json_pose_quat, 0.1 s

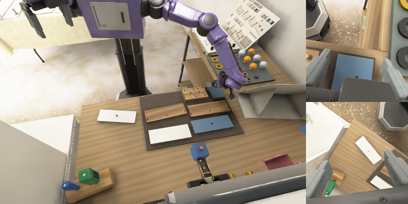R 493 -74 541, -1 -18 -98, -85 51 -8, 94. L 292 648 65, -60 -14 -79, -23 97 0, 93. Base. Camera 953 288 799, -56 -5 -83, -6 100 -2
{"right": {"position": [0.493, -0.074, 0.541], "rotation": [0.051, 0.487, -0.869, 0.076], "gripper": 0.094}, "left": {"position": [0.292, 0.648, 0.065], "rotation": [0.325, 0.109, -0.939, 0.037], "gripper": 0.093}, "base": [0.000, 0.000, 0.000]}

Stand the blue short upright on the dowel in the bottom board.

{"left": {"position": [0.292, 0.649, 0.042]}}
